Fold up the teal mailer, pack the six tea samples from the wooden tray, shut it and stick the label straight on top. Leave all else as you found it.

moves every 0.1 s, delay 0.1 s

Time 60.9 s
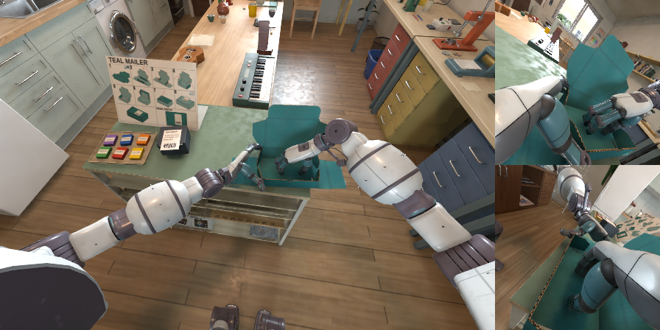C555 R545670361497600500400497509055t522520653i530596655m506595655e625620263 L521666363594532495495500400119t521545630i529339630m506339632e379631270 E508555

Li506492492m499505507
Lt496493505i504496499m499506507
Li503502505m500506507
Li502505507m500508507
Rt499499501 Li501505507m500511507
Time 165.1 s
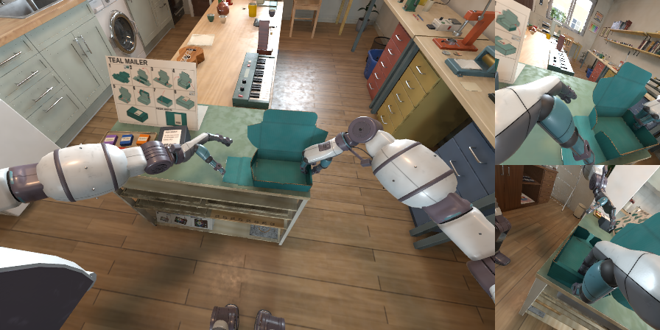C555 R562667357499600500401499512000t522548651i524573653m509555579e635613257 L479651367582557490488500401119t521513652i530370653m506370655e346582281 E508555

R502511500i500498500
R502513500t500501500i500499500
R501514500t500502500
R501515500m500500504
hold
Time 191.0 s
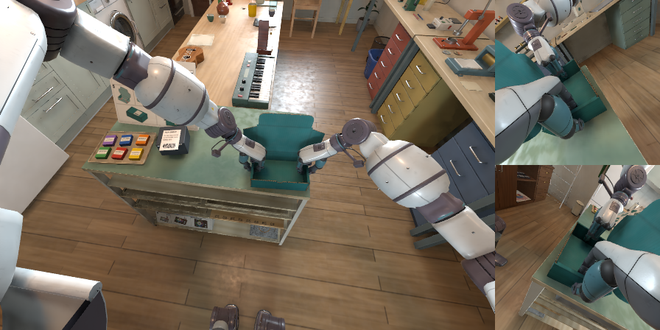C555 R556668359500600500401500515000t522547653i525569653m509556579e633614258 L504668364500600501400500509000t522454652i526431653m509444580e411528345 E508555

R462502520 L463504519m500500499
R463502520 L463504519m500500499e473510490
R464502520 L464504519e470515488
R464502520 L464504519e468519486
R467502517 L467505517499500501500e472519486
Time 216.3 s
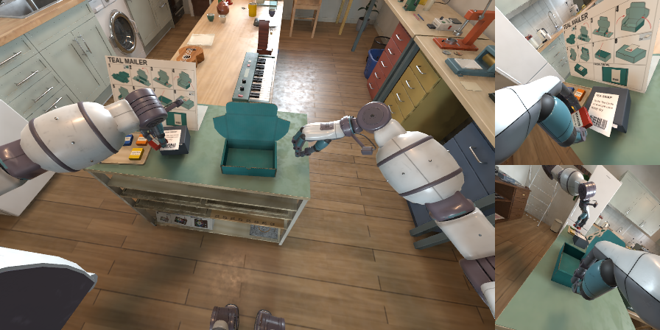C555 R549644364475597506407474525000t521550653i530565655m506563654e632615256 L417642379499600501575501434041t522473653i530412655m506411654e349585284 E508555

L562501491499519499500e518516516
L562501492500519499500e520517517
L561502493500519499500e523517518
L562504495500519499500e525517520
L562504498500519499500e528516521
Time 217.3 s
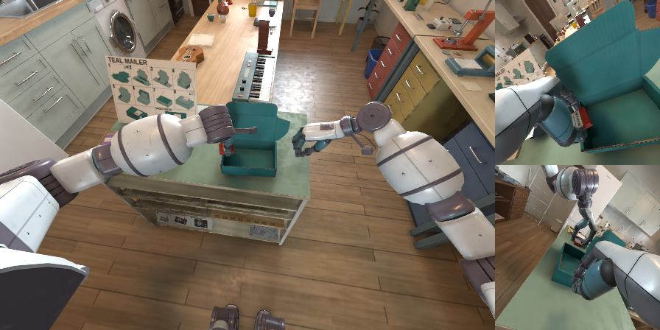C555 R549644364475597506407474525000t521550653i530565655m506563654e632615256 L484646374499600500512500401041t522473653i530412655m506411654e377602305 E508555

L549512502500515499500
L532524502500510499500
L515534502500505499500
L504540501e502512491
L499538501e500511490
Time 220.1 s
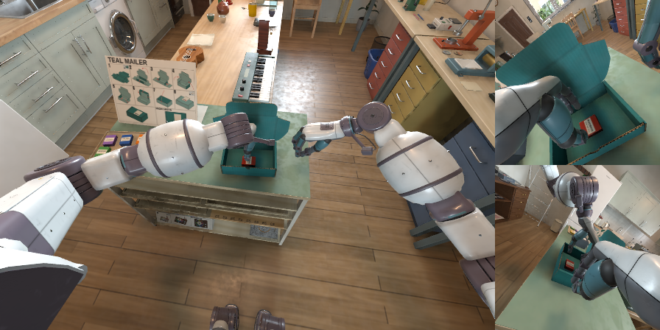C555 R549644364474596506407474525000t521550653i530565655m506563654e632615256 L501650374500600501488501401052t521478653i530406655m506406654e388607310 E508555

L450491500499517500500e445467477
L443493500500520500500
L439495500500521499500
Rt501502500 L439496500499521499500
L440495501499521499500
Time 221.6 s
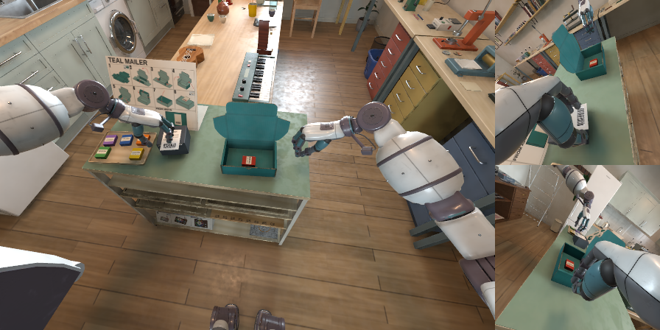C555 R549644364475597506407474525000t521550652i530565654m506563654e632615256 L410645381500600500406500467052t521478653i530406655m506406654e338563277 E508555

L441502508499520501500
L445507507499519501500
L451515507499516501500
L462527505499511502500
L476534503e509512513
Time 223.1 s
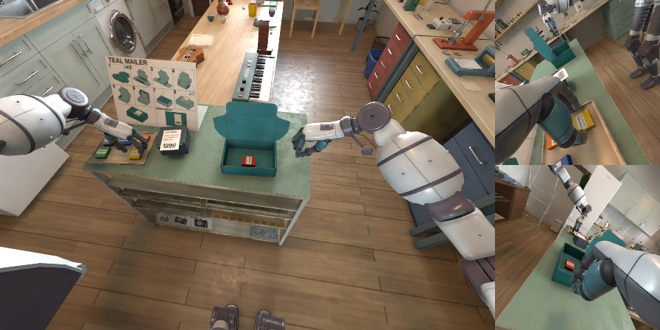C555 R549644364475597506407474525000t521550652i530564655m506563654e632615256 L377665385500600500400500504052t521478653i530406655m506406654e345573286 E508555

L500511500
L501504499
Li500499500
L500501500500501500500
hold
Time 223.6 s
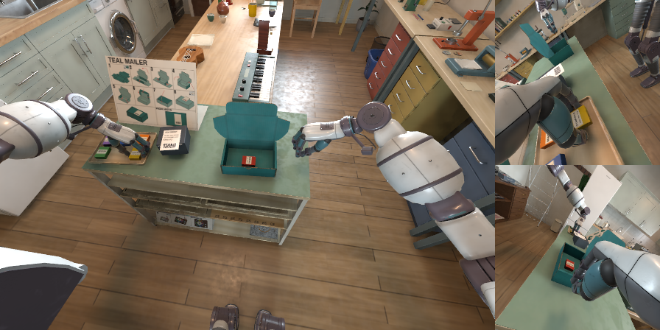C555 R549644364475597506407474525000t521550652i530564655m506563654e632615256 L377670386500600500400500504052t521478653i530406655m506406654e347576288 E508555

Rt501503500
Lt500498500i500501500m500501500
Lt500495500i500505500m500504500
Lt500491500i500508500m500508500
Lt500498500i500501500m499500500
Lt500494499i500503499m500501500
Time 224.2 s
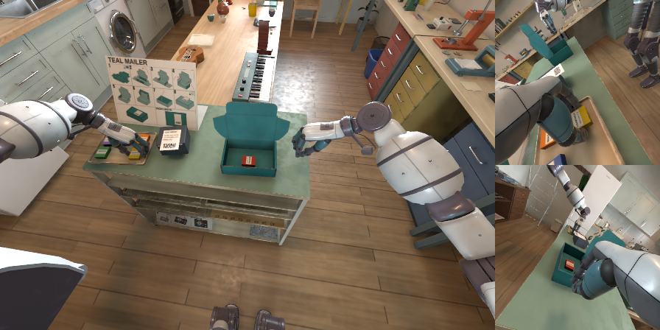C555 R549644364475597506407474525000t521550653i530564655m506563654e632615256 L377669386501600500400501504043t521474653i530410655m506411654e347577288 E508555

Lt501489498i500506499m500502499
L500498500t501487498i500508499
L500483500t501487498i500509499m500505499
L500464500i499510498
L502449500500499500500m500506499e487475492
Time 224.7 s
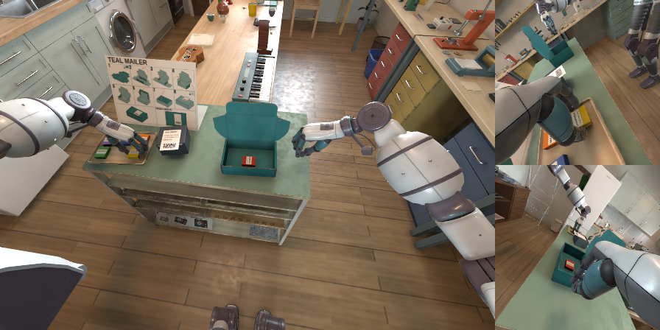C555 R549644364475597506407474525000t521550653i530564655m506563654e633615256 L377665385500600500400500504041t522472653i530410655m506410654e346575287 E508555

L507447499500498500500t501487498e488474491
L519456498500494500500m500505499
L533470496500490499500
L547487493499486499500
Ri500498499 L556495492500483499500
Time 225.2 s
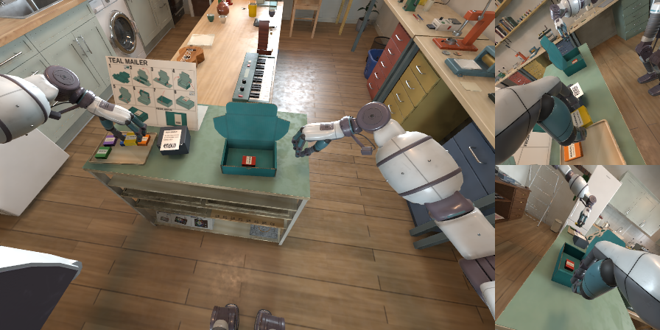C555 R549645364475597506407474525000t521550653i530564655m506563654e632615256 L388643384499600500400499493041t522472653i529411654m506411654e340564281 E508555

L560499491500482499500
L561500490501482499500e496495495
L561499491501481499500e498496499
Ri499498499 L560499491501481498500e501501502
L561499491501482498500e505506507
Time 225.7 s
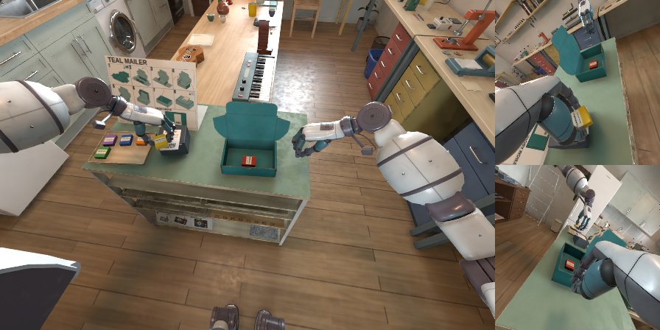C555 R549644363475597506407474525000t521550653i531565655m506563654e632615256 L420642378499600499409498459041t522472653i529411654m506411654e338561278 E508555

L561501490501482499500e508509512
L562502491501482499500
L562502493501482499500
L562503495500482499500
L562504496500482499500
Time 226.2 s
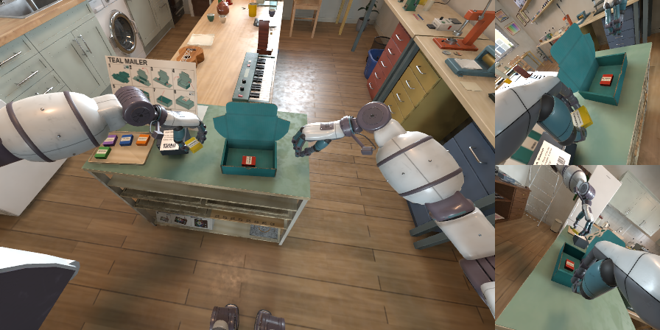C555 R549644364475597506407474525000t521550653i530565655m506563654e632615256 L452642374500600499428499431041t522472653i529411654m506411654e343568285 E508555

L562505498501481500500
L562506500501481500500e542539534
Rt500502499 L562507500501482500500
L562507500501482501500
L562507500500481501500
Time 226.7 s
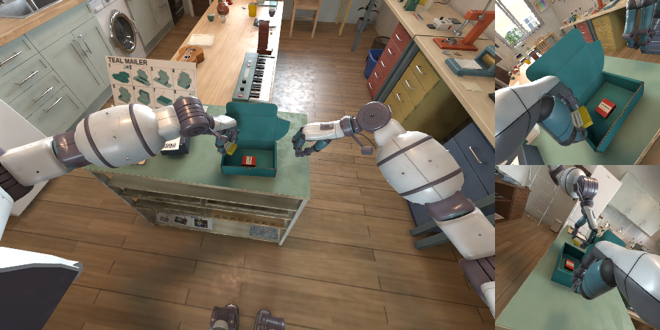C555 R549644364475597506407474525000t521550653i530565655m506563654e632615256 L485645373501600499456500410041t522472653i529411654m506411654e363588302 E508555

L562506501501481501500e565535531
L560507501501482501500e567530528
L556508500501484501500e566527523
L542518499500488501500t500486497i501509499e551524512
L525527501500492501500e532519502
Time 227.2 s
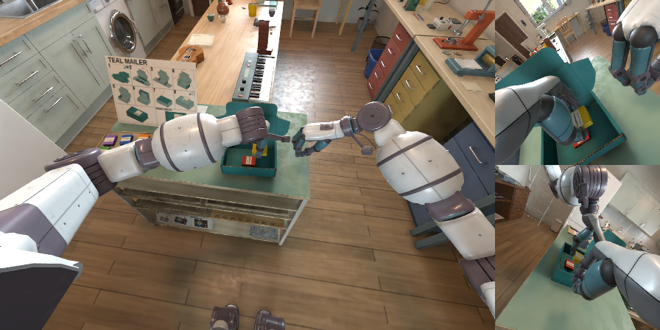C555 R549644364475597506407474525000t521550653i530565655m506563654e632615256 L516648373501600500487500401041t522472653i529411654m506411654e396606316 E508555

L510537501e515516494
L503541501e505514491
L500536500e501511491
L499525500
L496515501
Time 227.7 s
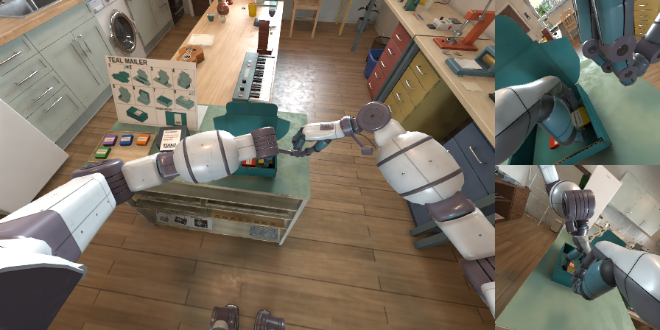C555 R549644364475597506407474525000t521550653i530565655m506563654e633615256 L520667373500600499492499400041t521472653i531411655m506411654e406614314 E508555

L494509500
Rt501503499i500497499
hold
L499501500
hold
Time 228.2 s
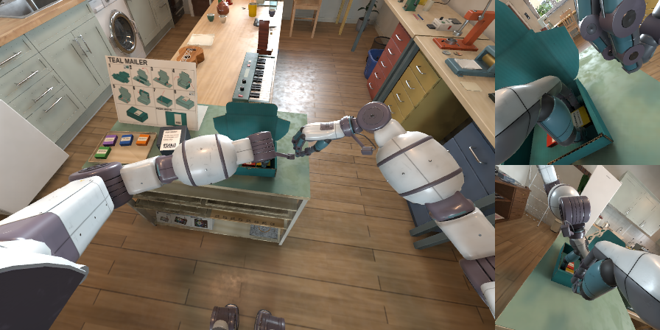C555 R549644364475597506407474525000t521550653i530565655m506563654e633615256 L518670374500600500492500400041t521472653i531411655m506411654e404615313 E508555

Lt501490498i499506499m500504499
Lt500497500i500502500m500501500
Lt500501500i500499500m500499500
hold
Li500499500m500499500
Lt500501500i500498500m500499500
Lt500502500i500496500m500497500
Lt500504500i500494500m500496500
Lt500505500i500494500
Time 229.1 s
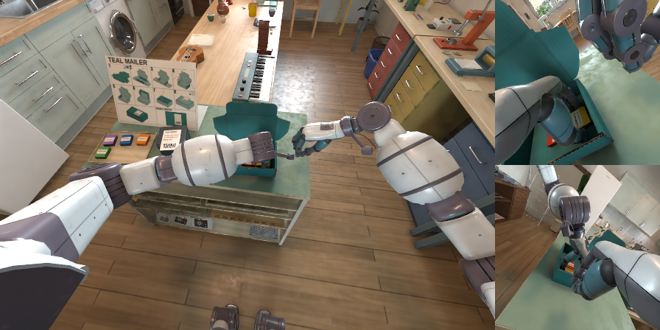C555 R549644364475597506407474525000t521550653i530565655m506563654e632615256 L518670374500600500492500400046t521475653i531409655m506408655e404615313 E508555

Li500495500m500499500
L501497501t500501500i500496500
L501482500
Rt501502499i500498499 L500464499i500501500e497488509
L497454498500501500500i500502500e494483511
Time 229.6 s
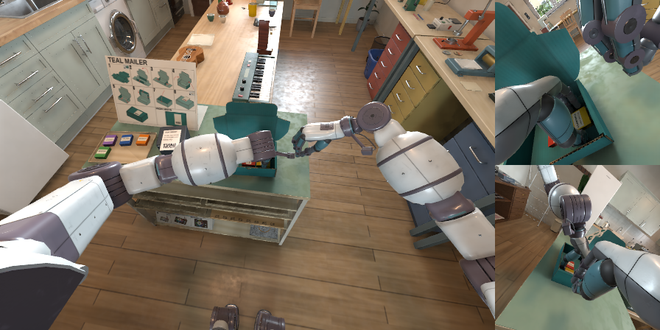C555 R549644364475597506407474525000t521550653i530565655m506563654e632615256 L518667373500600500492500400055t521479653i531403655m506406655e404615313 E508555

L492455498500503500500i500503500e489482510
L477468499500507500500i499502500e472480501
L460483500499512500500e453477490
L446491501499516500500e439472480
L438495501500519500500e433468473
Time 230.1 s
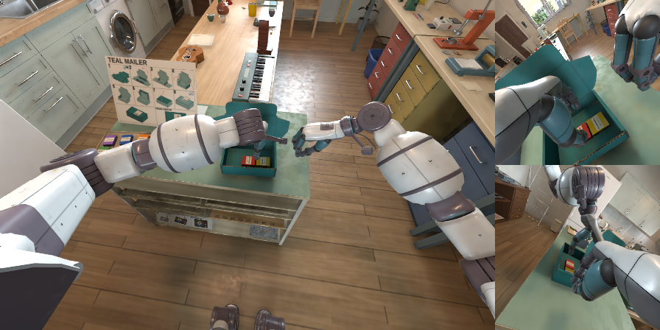C555 R549644364474596506407474525000t521550652i530565654m506563654e632615256 L509648373500600500481500402053t521479653i530405655m506406655e391604315 E508555

L436496501500519500500e434464469
L437497501499519499500e439461467
L438496501499519499500e445458466
L437497502499519499500
L437497505499519500500
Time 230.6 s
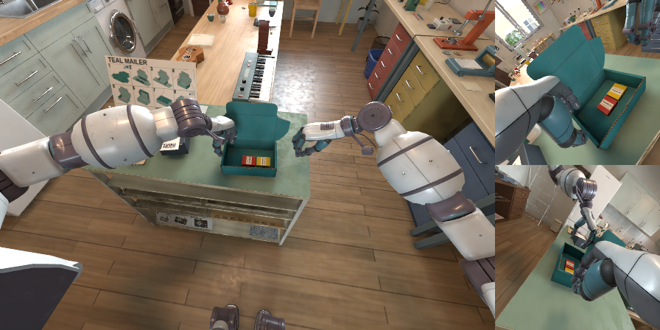C555 R549644364475596506407474525000t521550652i530565654m506563654e632615256 L476645374499600501448500414053t521479653i530406655m506406655e359585299 E508555

L437498508499519500500
L439498512499519499500
L440499516499519499500
L442500520500518500500
L443500522500518500500
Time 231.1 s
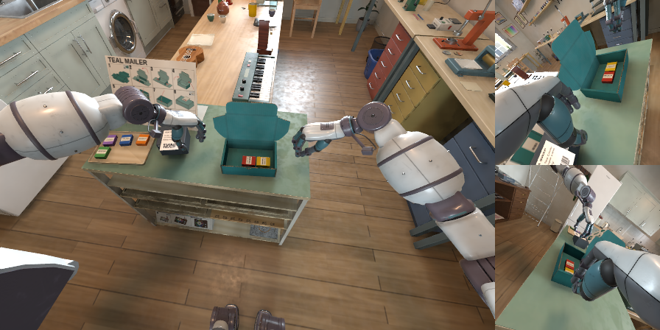C555 R549644364475596506407474525000t521550652i530565654m506563654e633615256 L444644379500600500421500438053t521479653i530406655m506406655e343568285 E508555

L443501523499518500500
L442501524499518500500
Rt501503500i500497499 L442501524499519500500e507503511
L442501524499519501500e511504517
L442501524500519501500e515507522
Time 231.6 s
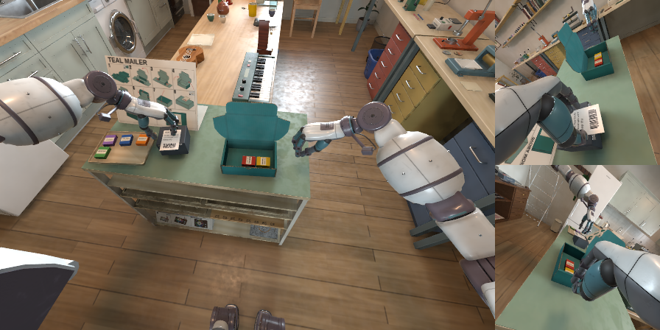C555 R549644364475597506407474525000t521550652i530565654m506563654e633615256 L413644391501600500405501469053t521479653i530406655m506406655e343567286 E508555

L443503524499518501500e519509527
Ri499497499 L447508522499517502500e523510531
L452516519499515502500e526511532
L464525515499509502500e526512527
L478535509499504502500e523514520
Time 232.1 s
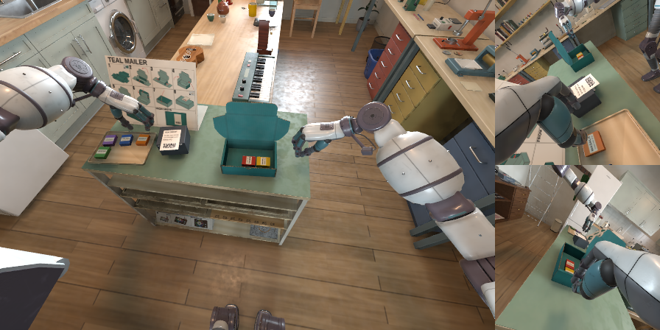C555 R549644364475597506407474525000t521551653i530565655m506563654e633615256 L384647403502600501400502502053t521479653i530406655m506406655e354572300 E508555

Rt501502499i500497499 L489527504
L496512500
hold
hold
hold
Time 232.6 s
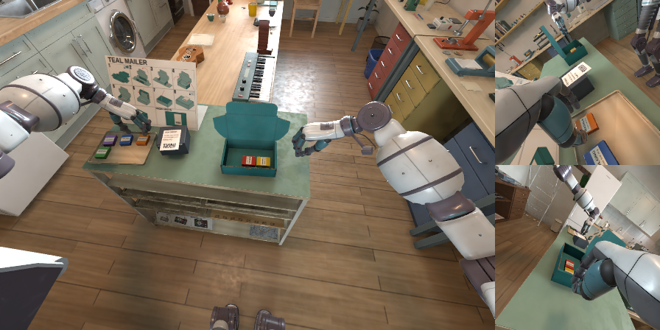C555 R549644364475597506407474525000t521550653i530565655m506563654e632615256 L378657406501600500400501506053t521479653i530406655m506406655e360576305 E508555

hold
L499501501
L499501501
hold
hold
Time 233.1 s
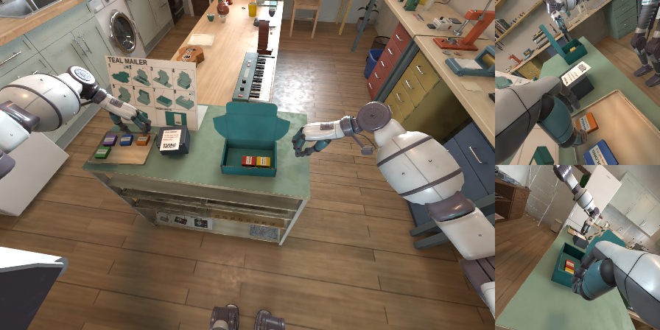C555 R549644364475597506407474525000t521550653i530565655m506563654e632615256 L378657406500600500400500505053t521479653i530406655m506406655e360576306 E508555

L501515502500501500500
L501530504500502500500
L501533503500502500500
L500523502500501501500
Ri500498500 L500512500
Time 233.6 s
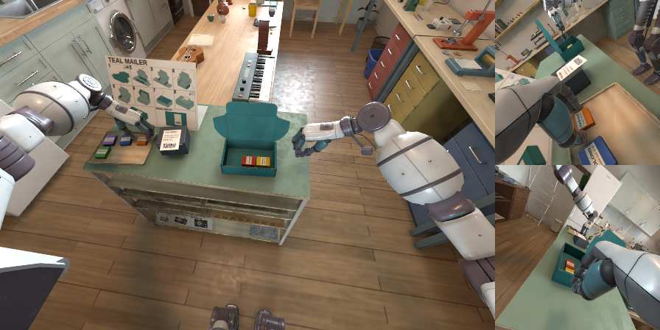C555 R549644364475597506407474525000t521550653i530565655m506563654e632615256 L378667407501600500400501508053t521479653i530406655m506406655e366581309 E508555

hold
Ri500498499
hold
Lt500498500i500501500m500502500
Lt500495500i500505500m500505500
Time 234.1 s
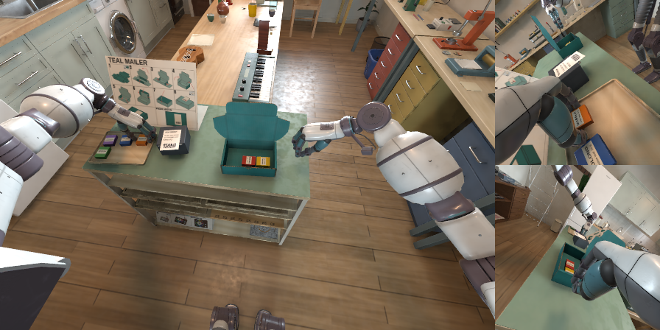C555 R549644364475597506407474525000t521550653i530565655m506563654e632615256 L378669408500600500400500508052t521479653i529406654m506406654e368582311 E508555

Lt500491500i500508500
Lt500495500i500510500m500505500
Lt500495500i500505500m500505500
Lt501497499i500502499m500501499
L498502500t501491498i500504499m500502499
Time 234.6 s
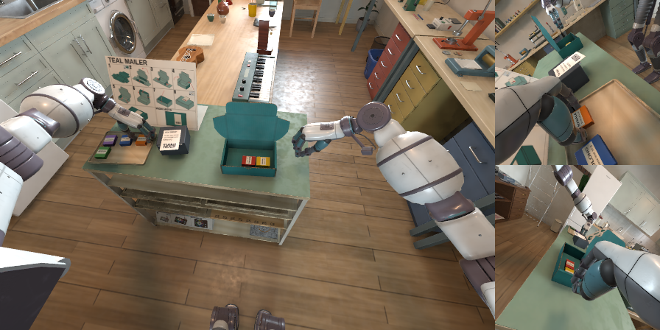C555 R549644364475597506407474525000t521550653i530565654m506563654e632615256 L378669408500600500400500508043t521475654i530411655m506412655e367582311 E508555

Lt501486497i500508498m500503498
L499499500t501486497i500509498m500504499
L499483500t501486498i500510498m500505499
L500463500e482481491
L504449499501498500500e476476486
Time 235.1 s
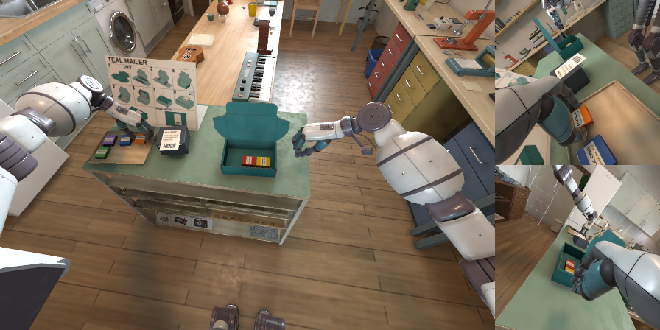C555 R549644363475597506407474525000t521550653i530565654m506563654e632615256 L378664407500600500400500508041t521473653i530411654m505411654e366581309 E508555

L511449495500495499500e475478481
L526462489500489499500e471484472
L541478483500483499500e468487465
L551491477500479499500
L556496475500477498500
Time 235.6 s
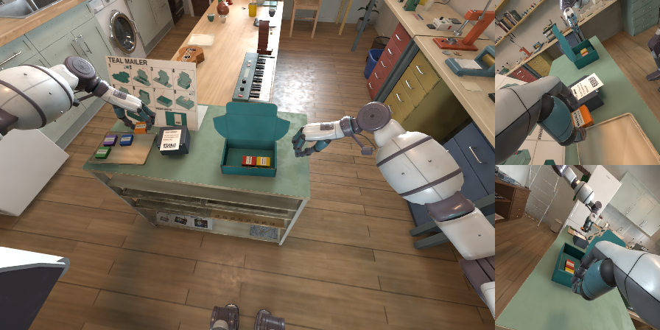C555 R549644364474596506407474525000t521550653i530565654m506563654e632615256 L391645402498600500401498488041t521473653i530411654m505411654e351570297 E508555

L559498474501476498500
L559500474501476498500
L555500476501477498500e489489484
L550500478501479498500e493491491
L547499479501481498500
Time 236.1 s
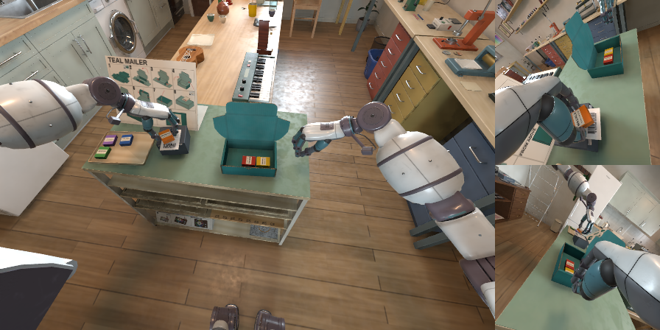C555 R549644364475596506407474525000t521550653i530565654m506563654e632615256 L421644388498600500416499446041t521473653i530411654m505411654e341565283 E508555

L547501479500482498500
L547500480500482499500e505519499
L550502482500480499500e511533503
L553503484500478500500e518537511
L558504489500476500500e527541522
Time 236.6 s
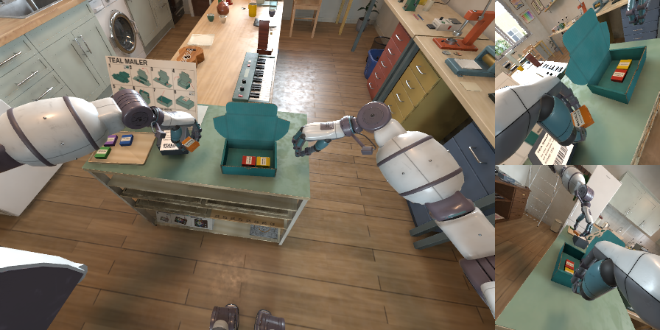C555 R549644364475597506407474525000t521550653i530565654m506563654e632615256 L447645377500600499441499420041t521473653i530411654m505411654e343571283 E508555

L562503495501475500500e538546530
L564508499500476500500e549551535
L563507503501476501500e558551537
L552513504500480501500e555543530
L537522503500486501500e543533518
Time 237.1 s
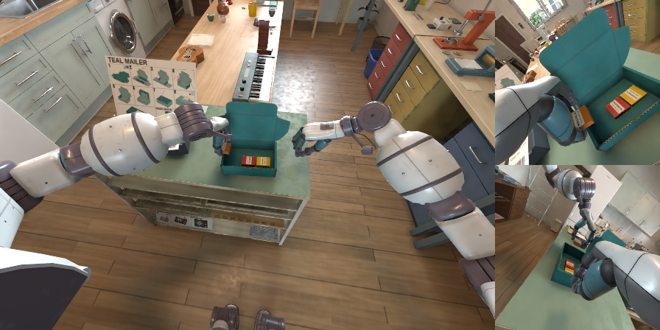C555 R549644364475597506407474525000t521550653i530565654m506563654e632615256 L479648375501600500482500402041t521473653i530411654m505411654e364595298 E508555

L520532502501492501500e527524505
L507541501
L500541501500500501500
L499532501
L502521500
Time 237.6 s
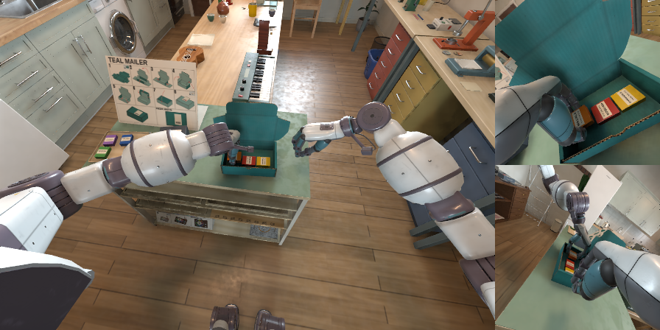C555 R549644364475597506407474525000t521550653i530565654m506563654e633615256 L486665377500600500492500400041t521473653i530411654m505411654e378608301 E508555

L506512500
L505505499
L502502499
hold
hold
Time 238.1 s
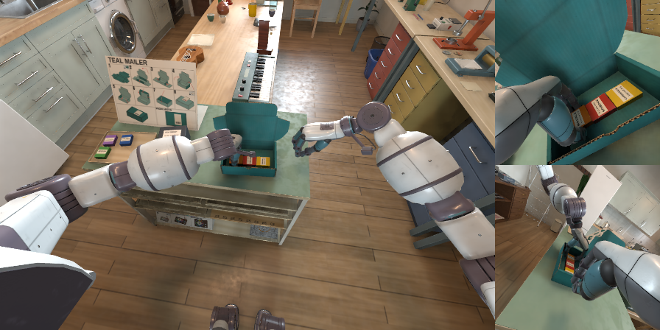C555 R549644364475597506407474525000t521550653i530565654m506563654e632615256 L488670376500600500491500400041t521473653i530411654m505411654e380611300 E508555

Lt500488498i500508499m501505499
Lt500495499i500504499m500502499
Lt500501500i500499500m499500500
Lm500499500
Li500499500m500499500
Lt500501500i500499500m500499500
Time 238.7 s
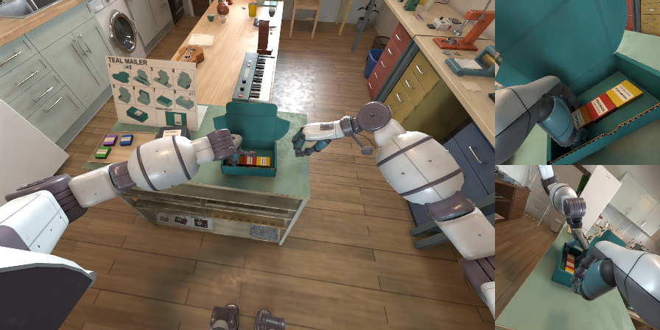C555 R549644364475597506407474525000t521550653i530565654m506563654e632615256 L488670376500600500491500400044t521475653i530410654m505410655e380611300 E508555

Lt500502500i500498500m500498500
Rt501503500i500497500 Lt500504500i500495500m500496500
Lt500505500i500497500
Ri500496499 Lt500503500i500499500
Rt501502500i499497499
Rt501501499i499498499 L500487500
Ri500499499 L500469499e495488508
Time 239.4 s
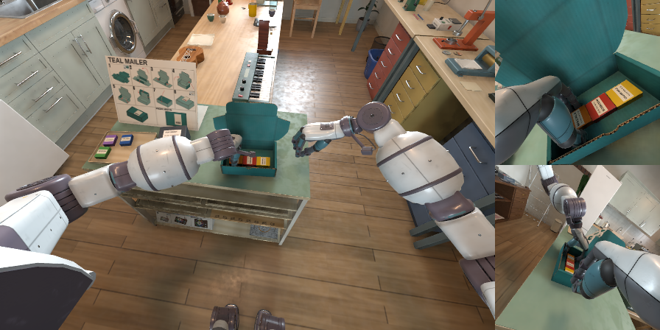C555 R549644364475597506407474525000t521550653i530564655m506563654e632615256 L488670376500600500491500400053t521479653i530406654m505406655e380611300 E508555

L498456499500499500500e493483510
Rt501503499i500498499 L494453498500497500500e493484509
Ri499497499 L481463497499492500500e488486502
L463477498499485500500t501499500e481488492
Ri500497499 L449488499500480500500e476490485
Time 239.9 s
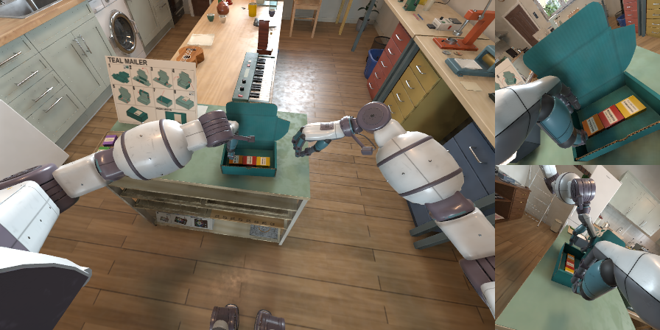C555 R549644364474596506407474525000t521550653i530565655m506563654e632615256 L484650375500600500497500400053t521479653i530406654m505406655e376604303 E508555

L441493499500478500500e474489481
L438495501499476501500e475488482
L438494505499475501500e478487484
L439497509500475501500e482488486
L440499513500476501500e485490488
